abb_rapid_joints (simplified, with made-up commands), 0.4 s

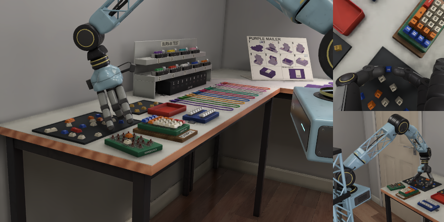R joints 30 51 23 88 -33 68 -102, 691 -229 24, -35 -14 -92, -33 94 -2, 18, tips 0 -22 158, 30 122 159, 0 20 160, -30 125 157. Torso joints 454. Camera 286 900 340, 21 -95 -24, -97 -23 4
MoveAbsJ [29.6,51.3,22.9,87.7,-32.6,67.7,-101.7], v10, fine, tool0;
g_MoveTo 18.3;
Set_thumb [0.0,-21.9,157.8];
Set_index [30.3,122.2,159.2];
Set_middle [0.0,19.7,159.9];
Set_ring [-30.3,124.6,156.9];
Set_torso [454.1];

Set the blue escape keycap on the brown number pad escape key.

MoveAbsJ [29.5,51.4,22.9,88.4,-33.3,66.8,-102.3], v10, fine, tool0;
g_MoveTo 17.8;
Set_thumb [0.0,-21.8,157.8];
Set_index [30.3,125.0,156.5];
Set_middle [0.0,19.8,159.8];
Set_ring [-30.3,124.4,156.9];
